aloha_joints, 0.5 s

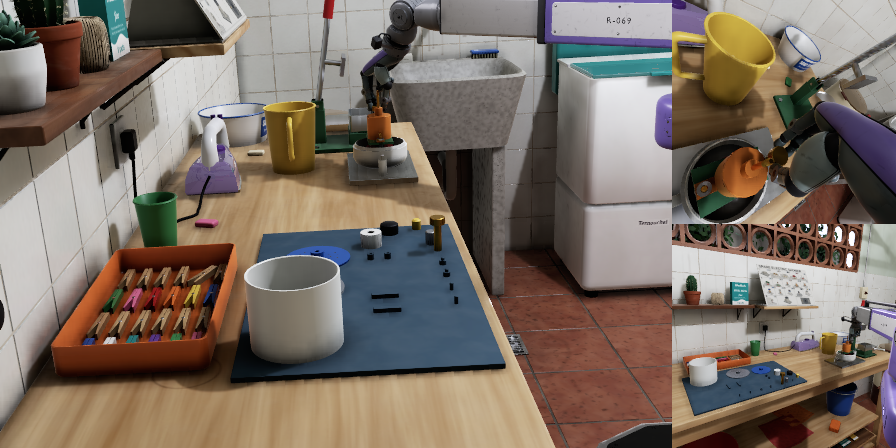R joints 70 91 204 -8 -59 15, 314 -735 145, -1 8 -100, 13 -99 -8, 17, tips 14 32 122, 24 65 123, 6 63 122, -8 30 73, -17 31 63. Torso joints 687. Base. Camera 1371 894 513, -47 -82 -32, -86 51 -6
[1.220, 1.581, 0.204, -0.132, -1.025, 0.253, 0.18, 0.014, 0.032, 0.122, 0.024, 0.065, 0.123, 0.006, 0.063, 0.122, -0.008, 0.030, 0.073, -0.017, 0.031, 0.063, 0.687, 0.000, 0.000, 0.000]

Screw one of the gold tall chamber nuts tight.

[1.275, 1.580, 0.211, 0.163, -1.027, -0.301, 0.21, 0.014, 0.031, 0.121, 0.024, 0.067, 0.123, 0.006, 0.065, 0.122, -0.008, 0.031, 0.075, -0.017, 0.031, 0.066, 0.687, 0.000, 0.000, 0.000]
